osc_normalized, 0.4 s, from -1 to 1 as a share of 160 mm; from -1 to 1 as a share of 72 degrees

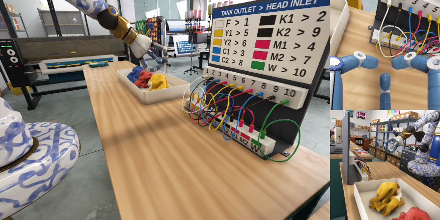R 594 138 1068, 73 -7 -68, -21 -97 -13, 24, tips 0 -20 133, 17 10 133, -17 10 133. Base. Camera 288 -480 1190, 41 80 -44, 88 -47 -3

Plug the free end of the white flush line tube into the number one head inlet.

[0.003, 0.007, 0.005, 0.000, 0.000, 0.000, 0.65, 0.000, 0.000, 0.000, 0.000, 0.000, 0.000, 0.000, 0.000, 0.000, 0.000, 0.000, 0.000]
